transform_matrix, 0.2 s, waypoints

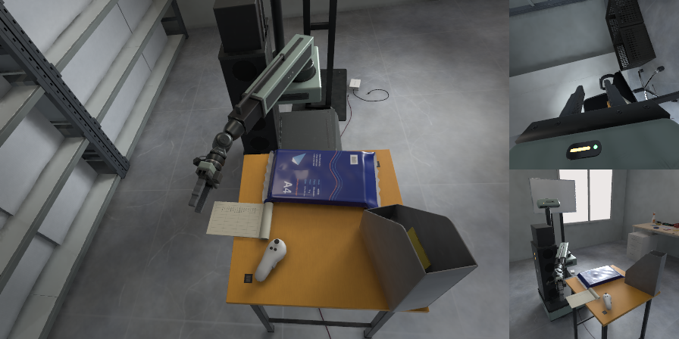R -297 -791 61, -25 -96 -13, 3 13 -99, 46. Camera 70 -1276 900, -17 59 -79, 99 8 -15
matrix: -0.968 0.025 -0.248 -0.297 0.249 0.132 -0.959 -0.791 0.009 -0.991 -0.134 0.061; gripper: 0.046

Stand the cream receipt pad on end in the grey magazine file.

matrix: -0.968 0.019 -0.249 -0.297 0.249 0.118 -0.961 -0.791 0.011 -0.993 -0.119 0.036
